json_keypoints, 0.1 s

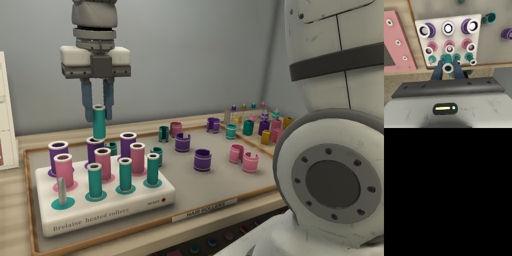R 483 56 197, 2 0 -100, -19 -98 0, 24. Camera -19 276 376, 69 -63 -35, -66 -75 7
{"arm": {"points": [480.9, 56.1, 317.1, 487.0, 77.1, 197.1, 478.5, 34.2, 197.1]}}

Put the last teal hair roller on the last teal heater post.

{"arm": {"points": [465.2, 105.1, 317.5, 470.5, 123.9, 197.6, 463.2, 86.9, 197.5]}}
